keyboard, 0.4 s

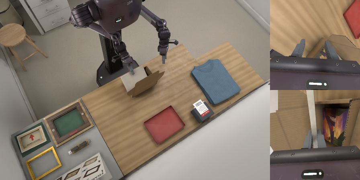R 29 1318 648, 43 60 -67, -32 80 51, 11. L 271 1298 753, 15 88 -45, -30 -40 -87, 53. Base. Camera 1479, 3 93 36, 100 -4 0

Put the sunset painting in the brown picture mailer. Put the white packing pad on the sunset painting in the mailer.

R> d36 r2 w18 i1 x11 L> d10 r3 w6 k1 e2 l1 x3
